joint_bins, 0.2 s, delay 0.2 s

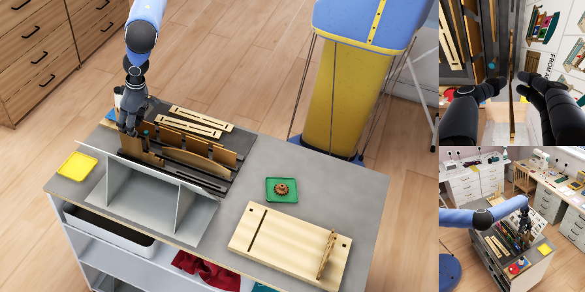R joints 106 48 -121 76 -73 7 116, 888 -554 1033, 6 -12 -99, 100 4 6, 19, tips 0 -22 176, 15 20 178, -15 20 178. Torso joints 805. Base. Camera 1704 129 2095, -61 -27 -74, -44 90 3

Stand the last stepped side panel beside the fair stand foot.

128 128 128 128 128 128 128 32 128 128 128 128 128 128 128 128 128 128 128 128 128
